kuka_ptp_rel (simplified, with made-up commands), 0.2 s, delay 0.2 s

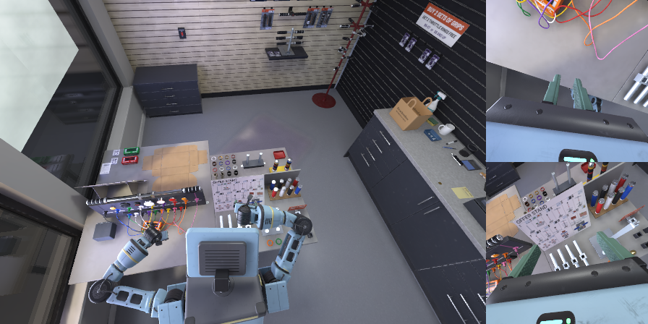R joints 141 39 -88 117 -99 102 -88, 478 -182 478, 63 -20 -75, -31 -95 -1, 108. L joints 140 75 -118 123 -88 84 -126, 405 369 256, 12 2 -99, 13 -99 0, 26. Torso joints 467. Base. Camera -3 -43 1642, 55 -12 -82, -17 -99 3

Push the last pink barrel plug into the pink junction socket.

END
